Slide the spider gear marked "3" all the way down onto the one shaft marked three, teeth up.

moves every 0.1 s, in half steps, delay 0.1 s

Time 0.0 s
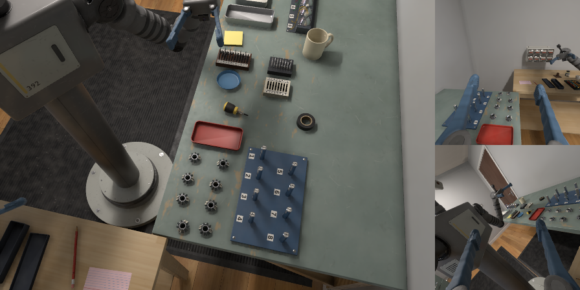C563 R373670319572507569561543433124e272710318 L483658405487507401403518514124e456728483

hold
L499514487506502499500
L498536469514504496500
L498562444527508494500
L498582425534512492500
L498594411541514490500
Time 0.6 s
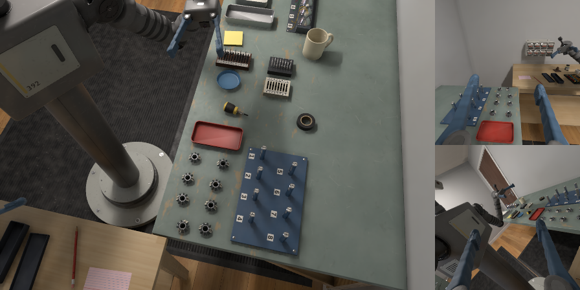C563 R373670319572507569561543433124e272710318 L482665399484516403404519519124e457727485

L497600407543514491500e557450515
L496602408543512491500
L498602409543512491500
L498602409545512490500
L498602409545514490500e589430463
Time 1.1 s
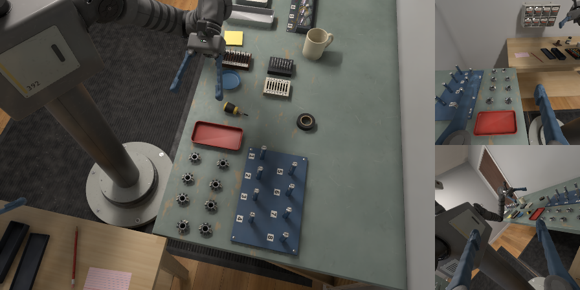C563 R373670319572507570561543433124e272710318 L481685380476546414408516535124e469716488

L498602409544512488500e585436439
L499602410542512489500e578448418
L499600410542512489500e569456400
L499600410542514489500e558466381
L500594415542512489500e547474374
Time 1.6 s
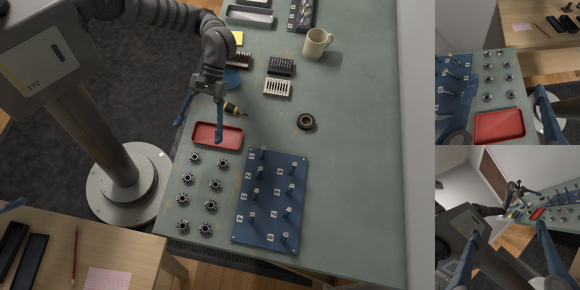C563 R373670319571507570561543433124e272710318 L481707360472572436413509548124e486704475

L500588419540512489500
L500574431533510490500
L499560443527508491500
L499540462518504494500
L500520479510502497500
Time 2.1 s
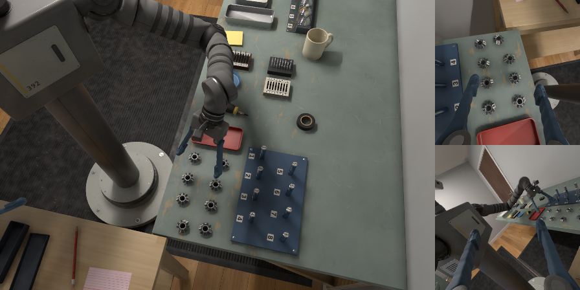C563 R373670319571507570561543433124e272710318 L481723346473586458417501556124e494699451

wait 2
L500500500
hold
L498502497500502500488
L492504479500510500500
L484506456502520499469
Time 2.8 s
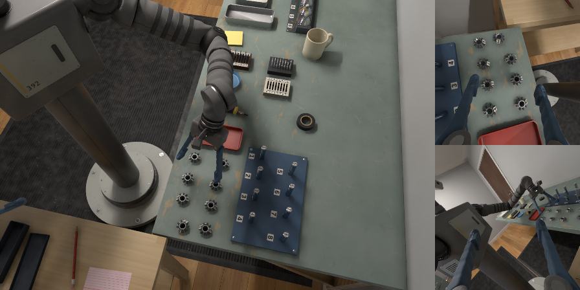C563 R373670319572507569561543433124e272710318 L481725344473588462418500557124e494698446

L475508432501532497500
L469510418501538497476
L465512412501542497500e488478387
L466514409502542496480e481474382
L464518405502544496500e472472380
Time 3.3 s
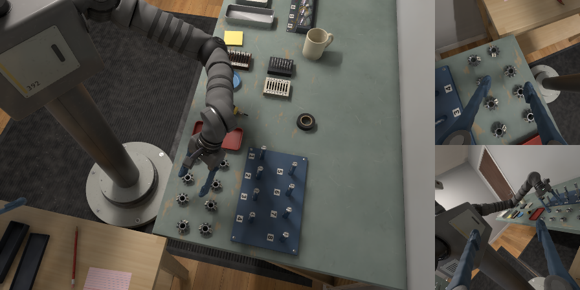C563 R373670319572507570561543433124e272710318 L476727330467589469432500573074e493695430

L464524405502542496500
L464534410501538497500
L469538418500532496500
L475538432500526496500
L481532446498520497500
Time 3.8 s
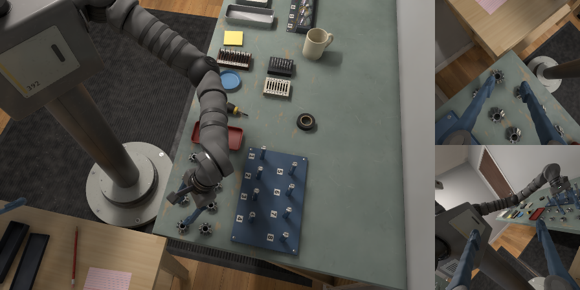C563 R373670319571507570561543433124e272710318 L469732313461590481455499589057e486688405

L488522468
hold
hold
hold
hold
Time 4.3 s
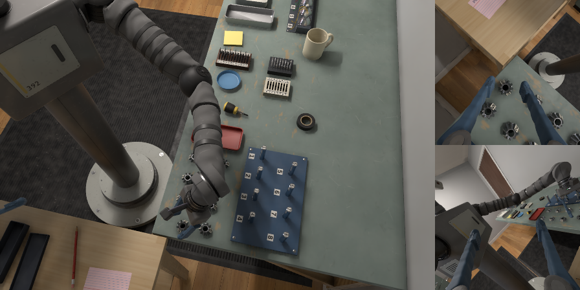C563 R373670319572507569561543433124e272710318 L466737304460591485465500594057e481686397

L500502500500500500495
L499506498500502500500
L499510498500504500500
L500512496
L500514496
L501514497
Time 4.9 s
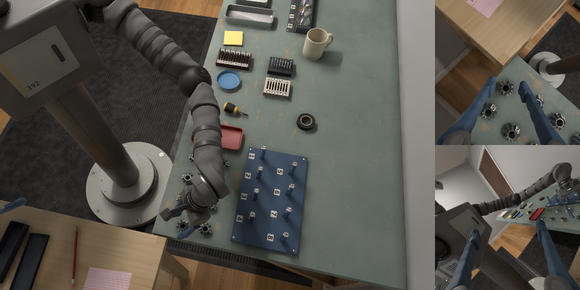C563 R373670319572507569561543433124e272710318 L466738304460591485466500594052e481687396

L499514498
L500514500
L500514500
L500514500
L500514500
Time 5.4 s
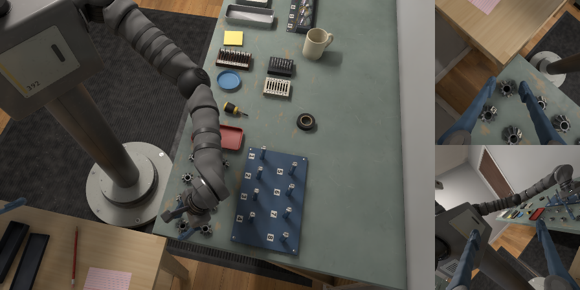C563 R373670319572507569561543433124e272710318 L466741304460591485467500594052e480688396

L500514500
L500514500
L500510500
L500500500500500500489
hold
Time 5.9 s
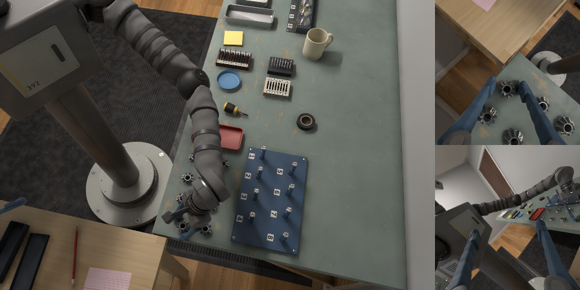C563 R373669319572507569561543433124e272710318 L466743304460591485467500594052e479689396

hold
hold
hold
hold
L500500500500500500490
hold
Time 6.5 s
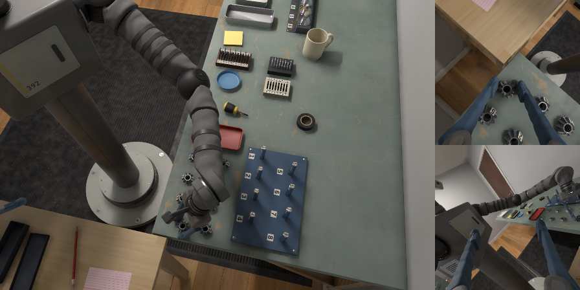C563 R373670319572507569561543433124e272710318 L466743304460591486467500594042e480689396

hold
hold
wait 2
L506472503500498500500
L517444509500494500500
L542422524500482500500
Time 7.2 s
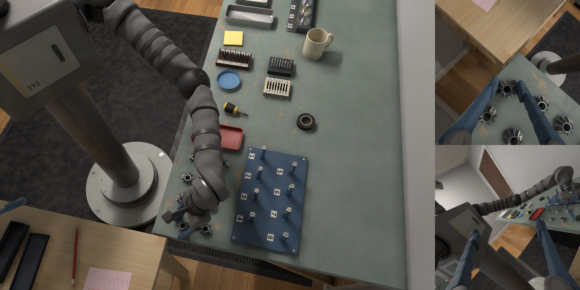C563 R373670319572507569561543433124e272710318 L466742304460591485466500594040e480688396

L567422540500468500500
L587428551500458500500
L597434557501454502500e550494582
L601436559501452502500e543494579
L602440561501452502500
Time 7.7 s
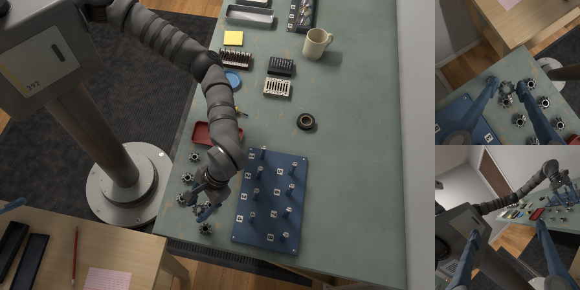C563 R373670319572507569561543433124e272710318 L482726313465591475444501583040e490684408

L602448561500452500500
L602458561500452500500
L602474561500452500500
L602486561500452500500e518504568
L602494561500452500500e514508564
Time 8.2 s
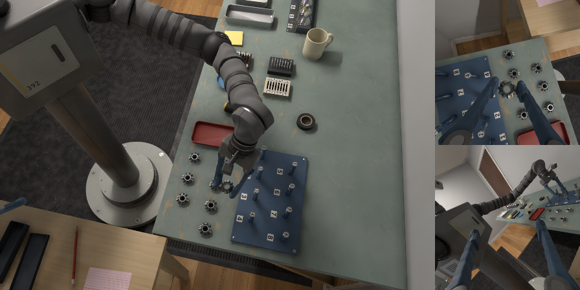C563 R373670319572507569561543433124e272710318 L503717326476590465418501558040e497682424

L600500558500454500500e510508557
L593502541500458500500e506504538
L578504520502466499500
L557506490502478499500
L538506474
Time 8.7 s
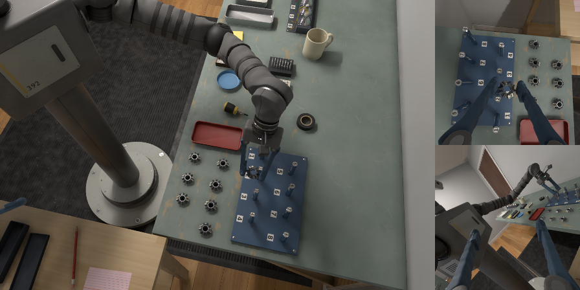C563 R373670319572507569561543433124e272710318 L523717335487590459405500531040e499684434

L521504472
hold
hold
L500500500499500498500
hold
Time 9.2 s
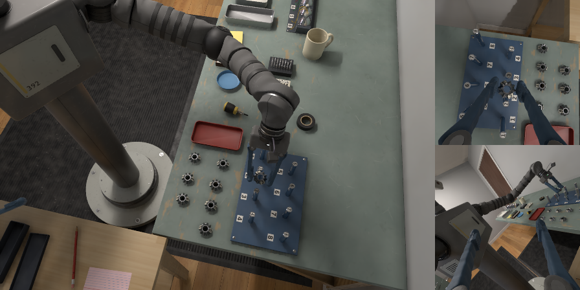C563 R373670319572507569561543433124e272710318 L526718331488591459404500528040e499682429

hold
hold
L496500489489500504500
L492500479474500508500
L489502469465500511500
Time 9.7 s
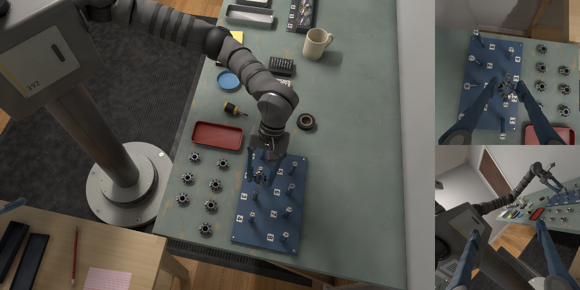C563 R373670319572507569561543433124e272710318 L526718330488590458404501528040e498683430

L490502467463500512500
L490506467471500510500
L491508468482500506500
L492508479
hold
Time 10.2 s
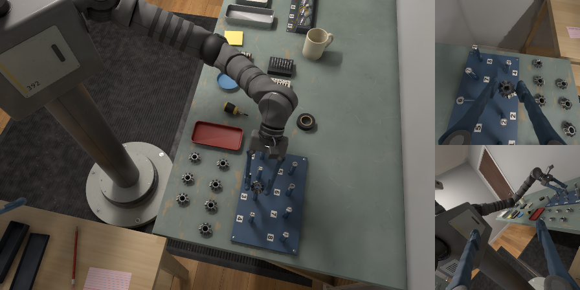C563 R373670319572507569561543433124e272710318 L524719323482577439404500528040e495692432

hold
L500500500
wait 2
L500502500
L500506500
L500510500
L500512500
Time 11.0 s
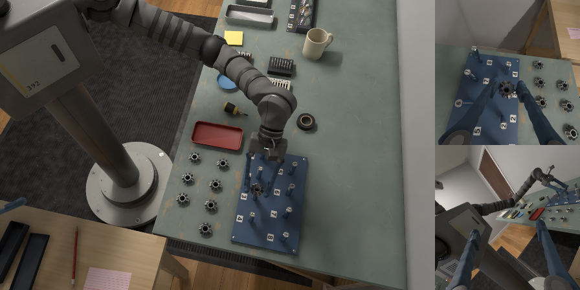C563 R373670319572507569561543433124e272710318 L524720322482577439404500528040e495693432

L500512500
L500514500
L502516499
L502520499
L502522499
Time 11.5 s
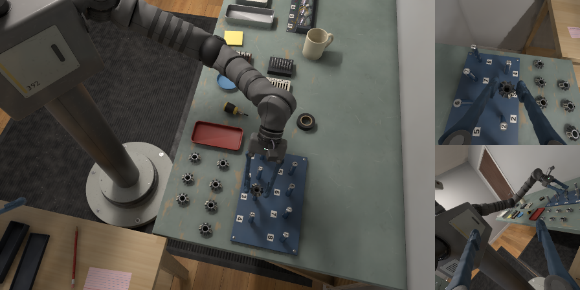C563 R373669319572507569561543433124e272710318 L524721323482577439404500528040e495693432

hold
hold
hold
hold
L499522498
L499544498e486528499
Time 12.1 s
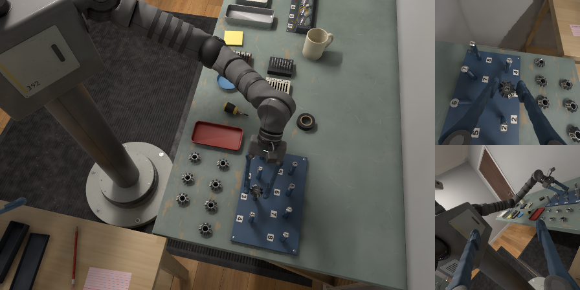C563 R373670319572507569561543433124e272710318 L524724323482577439404500528040e494694432

L499564498
L500568500
L500562500
L500554500
L500540500
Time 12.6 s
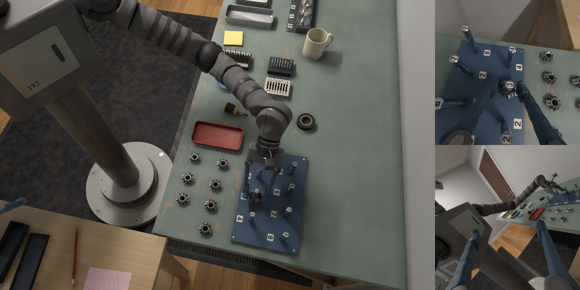C563 R373670319572507569561543433124e272710318 L524736323482577439404500528040e491700432

L498530501
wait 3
L500504500500500500519
L500502500
hold
L500496500
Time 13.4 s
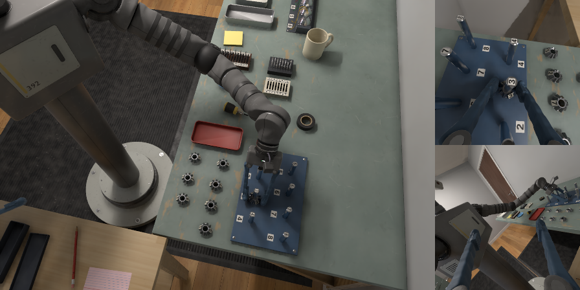C563 R373670319572507569561543433124e272710318 L524740323482577439404500528040e490702432

L499476503
L500452507
L505422516
L508408526500500500507
L513402543e525464532
